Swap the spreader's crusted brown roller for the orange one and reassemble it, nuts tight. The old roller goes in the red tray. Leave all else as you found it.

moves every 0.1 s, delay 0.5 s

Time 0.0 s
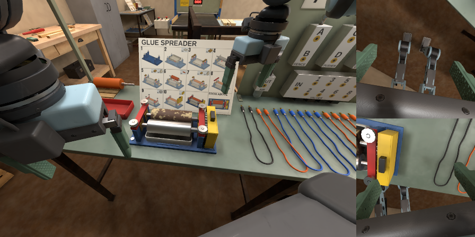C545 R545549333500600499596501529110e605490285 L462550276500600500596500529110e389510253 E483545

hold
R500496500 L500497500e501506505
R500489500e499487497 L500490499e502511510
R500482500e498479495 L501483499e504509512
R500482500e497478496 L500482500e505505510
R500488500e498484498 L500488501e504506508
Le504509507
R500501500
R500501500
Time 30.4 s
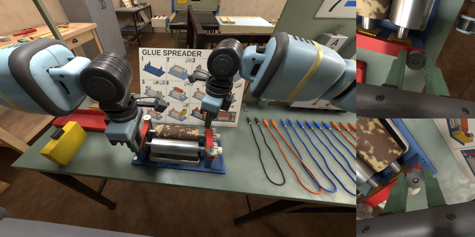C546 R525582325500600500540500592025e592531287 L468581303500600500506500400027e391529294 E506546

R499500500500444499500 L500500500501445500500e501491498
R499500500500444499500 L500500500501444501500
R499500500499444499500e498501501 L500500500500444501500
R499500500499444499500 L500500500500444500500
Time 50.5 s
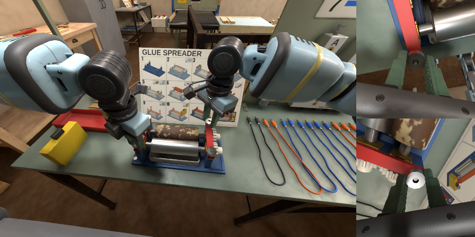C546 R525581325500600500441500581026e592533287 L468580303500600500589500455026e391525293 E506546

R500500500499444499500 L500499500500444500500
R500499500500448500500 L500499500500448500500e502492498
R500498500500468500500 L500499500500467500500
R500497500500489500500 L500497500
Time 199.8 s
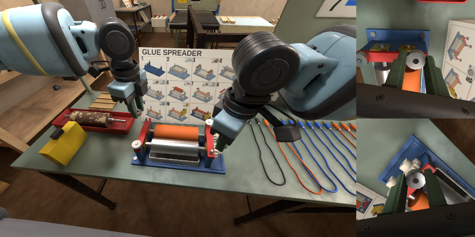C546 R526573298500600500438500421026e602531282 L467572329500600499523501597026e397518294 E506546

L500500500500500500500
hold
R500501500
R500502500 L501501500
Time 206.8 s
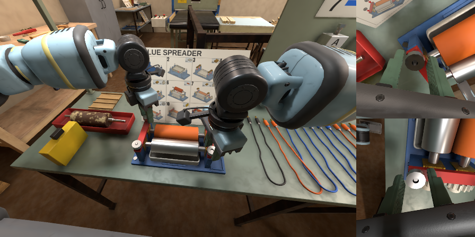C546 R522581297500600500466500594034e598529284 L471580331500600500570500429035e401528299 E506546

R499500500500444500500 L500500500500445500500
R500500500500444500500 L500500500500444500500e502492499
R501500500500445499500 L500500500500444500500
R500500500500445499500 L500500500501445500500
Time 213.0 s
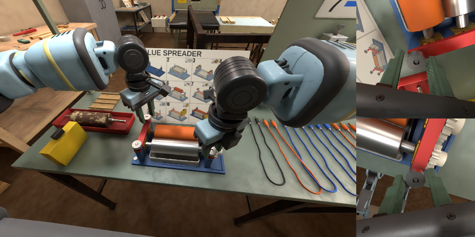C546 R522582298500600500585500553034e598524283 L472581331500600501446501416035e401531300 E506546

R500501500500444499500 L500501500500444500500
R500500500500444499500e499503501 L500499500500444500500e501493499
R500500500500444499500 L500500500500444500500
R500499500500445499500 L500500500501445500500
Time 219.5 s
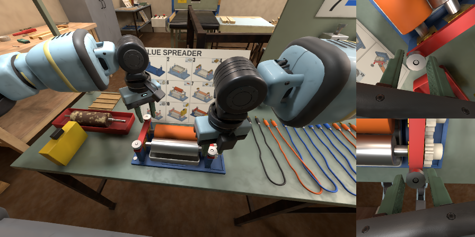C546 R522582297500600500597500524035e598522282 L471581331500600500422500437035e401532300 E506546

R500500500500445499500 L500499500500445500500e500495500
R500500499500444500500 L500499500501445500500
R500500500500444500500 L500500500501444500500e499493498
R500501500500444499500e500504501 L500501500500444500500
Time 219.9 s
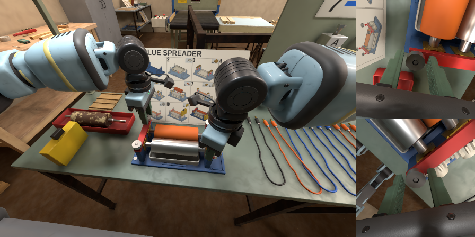C546 R522582297499600499547501588035e598527283 L471581331500600501495501400035e401531299 E506546

R500500500500444499500 L500500500500444499500
R500499500500444500500 L500499500501444499500
R500500500500444500500 L500500500500444500500e501494499
R500500500500445499500e500505501 L500500500500444500500
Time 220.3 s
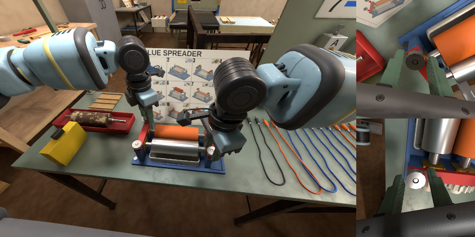C546 R522582297499600500466500594035e598530284 L471581331500600501570501429035e401529299 E506546

R500500500500445499500 L500500500501444500500
R499500500500444500500e501503500 L499500500501444500500
R500501500500444500500 L500500500500445500500
R500500500500444500500 L501499501500445500500e502493499
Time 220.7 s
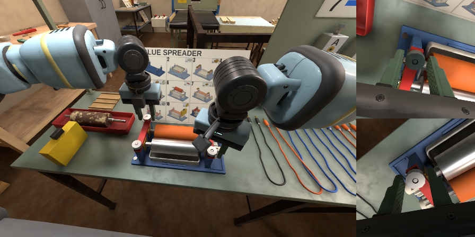C546 R522582297500600500407500538035e598532284 L471581331500600500600500505035e401527299 E506546

R500500500500448499500 L500500500501448500500
R500500500500468500500 L500500500501467500500
R500500500500489500500
hold
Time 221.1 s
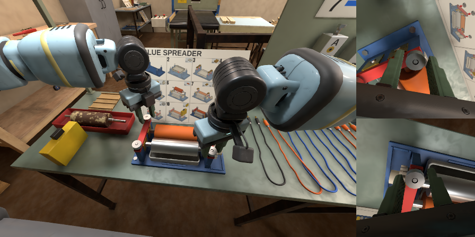C546 R522582297500600500410500457035e598534285 L471581331500600500563500578035e402524298 E506546

R500500500500500500465 L500500500500500500465
hold
hold
hold
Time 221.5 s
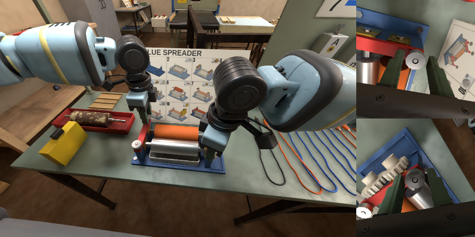C546 R522582297499600500450500413035e598536285 L471581331500600500508500600035e402521298 E506546

R500500499500504500500 L500500500500504499500
R500500499500523500500e499497500 L500500500500524500500
R500500500500544500500 L500500500500544500500
R500500500500554501500e500493499 L500500501500553500500e500504501
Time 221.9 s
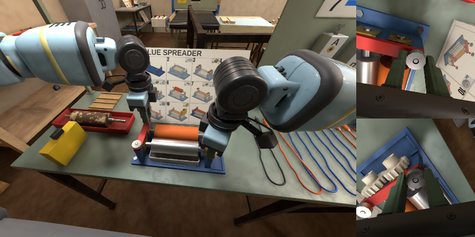C546 R522582298500600500451500413026e598536285 L471581331500600500507500600027e402522298 E506546

R500500499500556501500 L500500501499556500500
R500500499500556501500 L500500501499556500500
R500500499500556501500e500494499 L500500501499556500500e500504501
R499500499500556501500 L500500501500556500500
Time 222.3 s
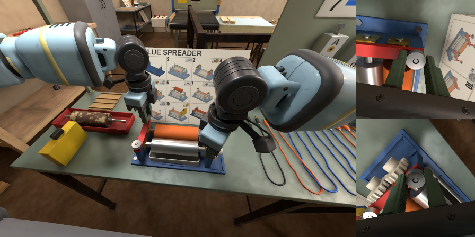C546 R522582297500600500432500427026e598536285 L471581331500600500531500595027e402522298 E506546

R499500499500556501500e500492499 L500500501500556501500
R499500499500556501500 L501500501500556501500
R500500500500556502500 L501500501500556500500
R499500500500556502500e502494499 L501500501500556500500e501503502
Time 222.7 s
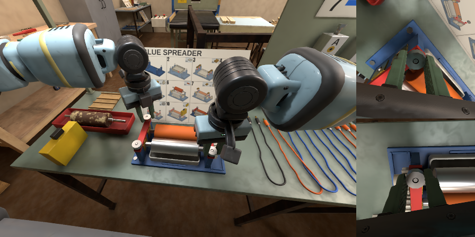C546 R522582298500600500400500501026e598534285 L471581331500600500591500541027e401525298 E506546

R499500500500555501500 L501500501500556501500
R499500500500555501500 L502500501500556500500
R500500500501556501500e500491498 L502500501500556500500e502503502
R500500500501556501500 L502500501500556500500
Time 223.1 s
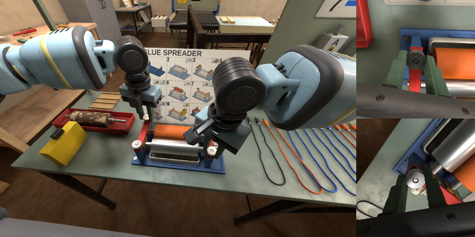C546 R522582298501600500434500575026e598531284 L471581331500600500592500460027e401527299 E506546

R500500500500556500500 L502500500499556500500
R500500500500556500500e499492499 L502500500499556500500e501503501
R500500500500556501500 L502500500499556500500
R500500500500556501500e499491498 L502500500499556500500
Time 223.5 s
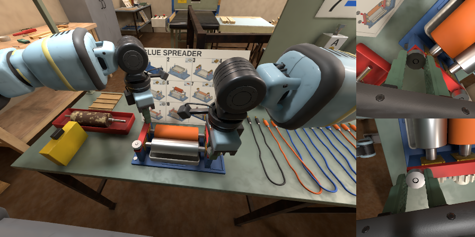C546 R522582298500600500511500599026e598529284 L471581331500600500532500405027e401530299 E506546

R500500500500556501500 L502500499499556500500
R500500500500556501500 L502500499499557500500e502501501
R500500500501556501500 L502500499499557501500
R500500500501556501500e499489497 L501500499499556501500
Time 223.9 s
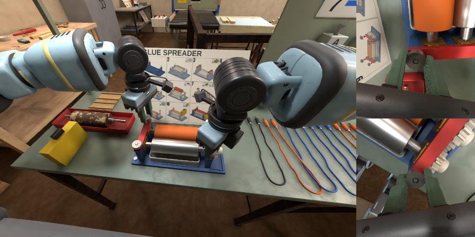C546 R522582297500600500582500558026e598525283 L471581331500600501451501413027e401531299 E506546

R500500500501556501500 L501500499499556501500
R500500500500555501500 L501500499499556501500e502501501
R500500500501552501510 L501500499499552501510
R500500500501533501509 L501500499499533501508
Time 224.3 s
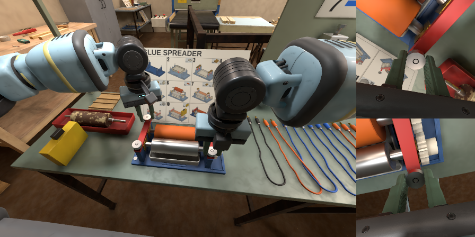C546 R522582297500600500598500478026e597522282 L471581331500600501402501478027e401533300 E506546

L500500499500512500500
R501500500500502500500 L500500500500502500500
hold
hold
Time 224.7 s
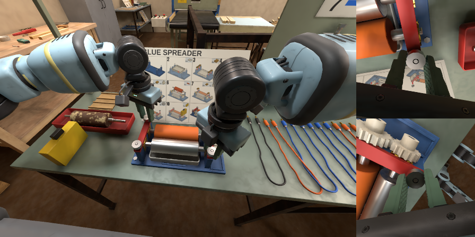C546 R522582297500600500550500413027e597518281 L471581331500600500418500557027e401534300 E506546

hold
R500500500500476500500 L500500500500476500500
R500500500500453500500e501506502 L500500500500453500500e499497501
R500500500500445499500 L500500500501445500500
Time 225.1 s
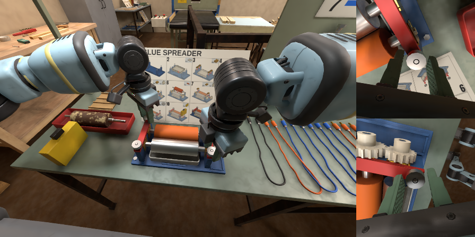C546 R522582297500600500531500405035e597517281 L471581331500600500431500573035e401534300 E506546

R500500501500444499500 L500500500501444500500e499495499
R499500500499444499500 L500501500500444500500
R500500500499445499500 L500500501500445500500
R500500500500445500500e501507501 L500500500501445500500e500495499
R500501500500444500500 L500500500501444500500
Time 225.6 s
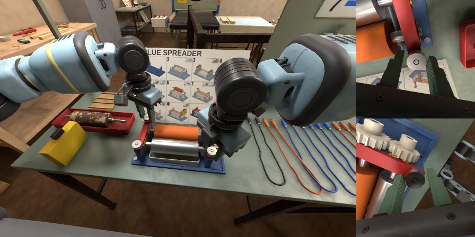C546 R522582297499600500562500421035e597518281 L471581331500600500411500545035e401534300 E506546

R500500500500444500500 L500500500500444500500
R500500500500445499500e500507502 L500500500500445500500e500496500
R500500500500444499500 L500500500500444500500
R499500500500444499500 L500499500500444500500
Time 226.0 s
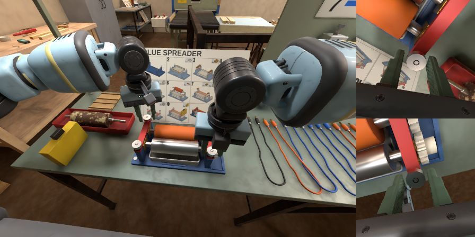C546 R522582297500600500598500483035e597523283 L471581331500600500403500474035e401533300 E506546

R499500500500444500500e500506501 L500500500500444500500e500495500
R500500500500444500500 L500500500501444500500
R501500500500444499500 L500500500501444500500e500495499
R500500500500444499500 L499500500500444500500
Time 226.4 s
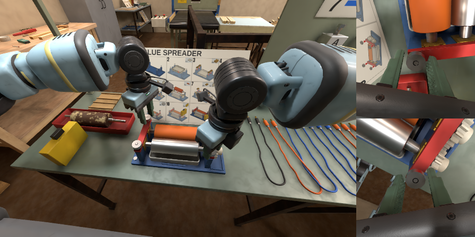C546 R522582298499600500572500569035e598526283 L471581331500600500464500407035e401531299 E506546

R499500500500444499500e500504501 L500500500500444500500e501493499
R500501500500445500500 L500500500501445500500
R500500500500444500500 L500500500501444500500
R500500500500444499500e500505501 L500500500500444500500e500496499
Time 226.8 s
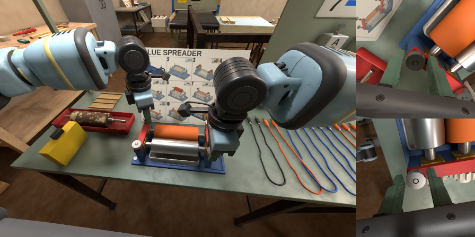C546 R522582297499600500497500600035e598529284 L472581331500600500545500411035e401529299 E506546

R500500500500445499500 L500500500500444499500
R500500500500445500500 L500500500501445500500e499493498
R500500500500444500500 L500500500501445500500
R500500500500444499500 L500500500500444500500
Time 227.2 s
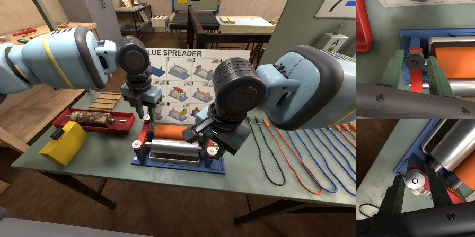C546 R522582298500600500431500572035e598532284 L472581331500600500593500464035e402527299 E506546

R500501500500444499500e499503501 L500500500500444499500e501494499
R500500500500448500500 L500499501501448500500
R500500500500468500500 L500499500501468500500
R500500500 L500500500500488500500
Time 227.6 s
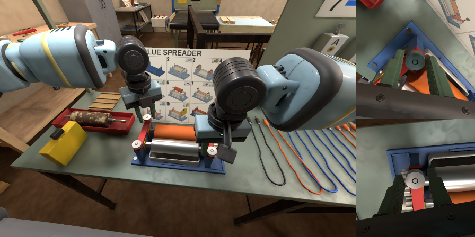C546 R522582297500600500401500487035e598534285 L471581331500600500584500554035e402525298 E506546

R500500500500498500500
R500500500500500500465 L500500500500500500465
hold
L500500500
